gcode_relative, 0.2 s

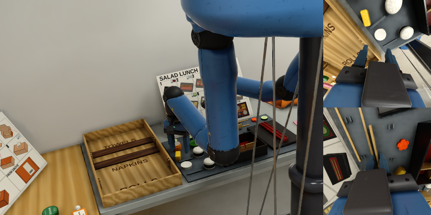R 540 -19 889, -1 -1 -100, -100 0 1, 17. L 370 259 960, 0 0 -100, -71 -70 0, 52. Base. Camera -873 639 1762, 87 -23 -43, -31 -94 -12

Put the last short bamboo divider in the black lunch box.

T1 G91 G1 X0.2 Y0.0 Z-4.2
